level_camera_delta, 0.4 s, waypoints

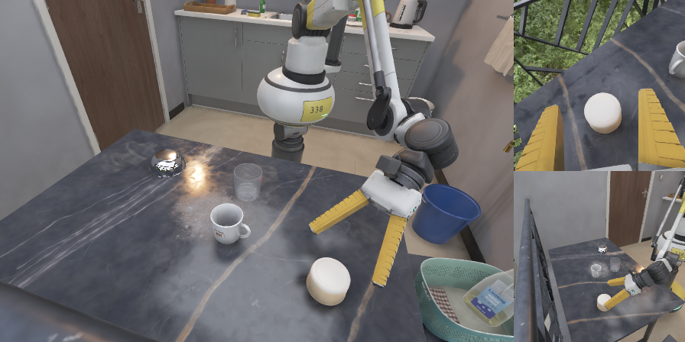R 171 394 274, -60 64 -48, -62 0 78, 111. Camera 1201, 3 61 79, 100 -5 0

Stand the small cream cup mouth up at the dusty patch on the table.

R483567486500500500499
